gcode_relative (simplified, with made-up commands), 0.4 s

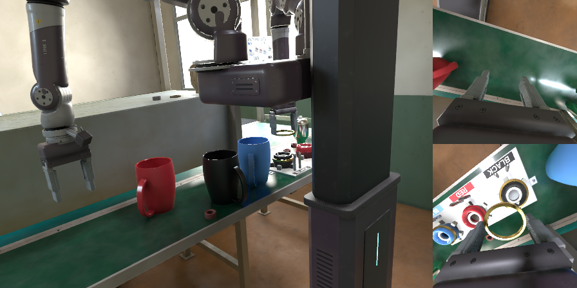R 340 -376 901, -1 0 -100, 33 94 0, 87. L 288 474 939, 0 0 -100, -9 100 0, 66. Base. Camera -455 627 1197, 76 -60 -25, -64 -76 -9

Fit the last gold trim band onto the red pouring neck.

T1 G91 G1 X-21.3 Y-79.9 Z-33.1 A0.0 B0.0 C0.0 S82.9
T2 G91 G1 X-0.1 Y-0.5 Z0.3
